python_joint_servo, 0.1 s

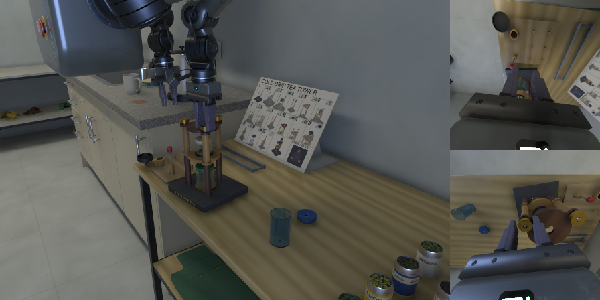R joints 115 9 -124 137 -52 -2 -161, 263 -66 1009, 0 0 -100, -18 98 0, 34. L joints 108 64 -124 141 -63 -5 67, 294 236 1006, -1 -17 -98, 100 -9 0, 28. Torso joints 500. Base. Camera -192 -880 1312, 50 78 -38, 84 -55 -2
right.servo_j([2.010, 0.151, -2.160, 2.384, -0.908, -0.041, -2.809])
right.gripper.move(0.034)
left.servo_j([1.881, 1.121, -2.172, 2.456, -1.098, -0.092, 1.162])
left.gripper.move(0.028)
torso.move(0.500)
base.move(0.000, 0.000, 0.000)

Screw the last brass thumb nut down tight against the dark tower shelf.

right.servo_j([2.010, 0.151, -2.160, 2.383, -0.908, -0.041, -2.823])
right.gripper.move(0.023)
